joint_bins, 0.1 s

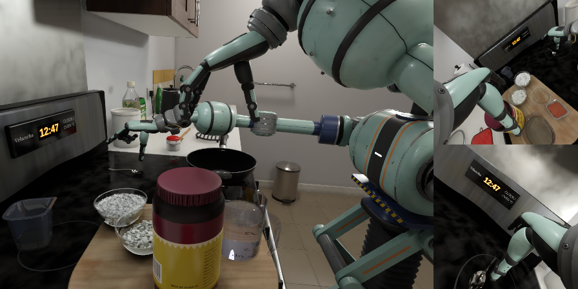R joints 89 14 -79 43 50 -36 33, 868 -114 85, 49 6 -87, 86 16 49, 72, tips 15 -12 123, 16 106 124, 6 44 74, -10 40 66. L joints 121 46 -78 93 86 -98 47, 547 231 292, 0 0 -100, -100 0 0, 96, tips 15 12 123, 21 -106 124, 4 -106 125, -13 -107 122. Torso joints 301. Camera 536 674 371, 3 -95 -30, -100 -5 6

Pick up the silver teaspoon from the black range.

126 129 127 133 122 127 135 170 128 131 129 128 125 129 128 128 128 128 128 128 128 128 128 128 128 128 128 255 128 128 128 128 128 128 128 128 128 128 128 128 128
